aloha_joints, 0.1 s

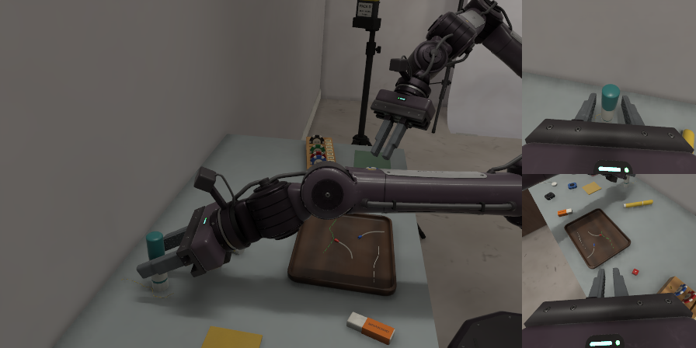R joints 127 20 -103 96 -45 16 -57, 529 119 119, 34 57 -75, 86 -51 0, 14. L joints 99 33 -112 30 -25 5 -72, 866 462 56, 88 12 -45, 14 -99 0, 46. Torso joints 454. Camera 591 947 462, 19 -87 -44, -98 -22 0
[1.730, 0.580, -1.952, 0.520, -0.432, 0.092, -1.256, 0.42, 2.212, 0.343, -1.791, 1.679, -0.783, 0.282, -0.992, 0.13, 0.454]

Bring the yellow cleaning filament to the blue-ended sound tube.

[1.730, 0.581, -1.952, 0.522, -0.433, 0.091, -1.256, 0.38, 2.212, 0.343, -1.791, 1.680, -0.783, 0.282, -0.992, 0.13, 0.454]
